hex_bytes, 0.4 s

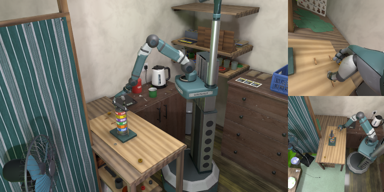R -251 982 1723, -6 98 -18, -98 -2 20, 46, tips 15 16 124, 24 77 125, 6 77 125. Base. Camera 1116, -2 46 89, 100 5 0

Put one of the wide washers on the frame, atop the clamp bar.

6488F4A377CA852908868800800800800800800800800800800800800
